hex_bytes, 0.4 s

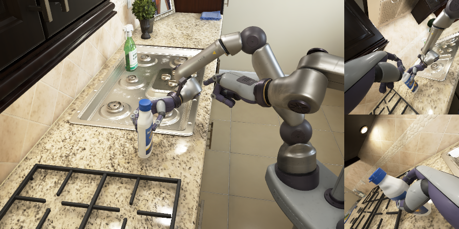R -87 599 805, -19 23 -96, -98 1 20, 39, tips 10 27 136, 25 81 138, 6 83 138, -15 84 134. L 131 436 684, -36 87 35, 61 50 -62, 0, tips 36 -86 104, 29 -124 133, 5 -28 84, -11 -25 77. Camera 745, 0 57 82, 100 0 0

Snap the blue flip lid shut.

6EA80583D7EC7EF803C5D800800800800800800800800800800800800800800800800800800FFF800800800800800800800800800800800800
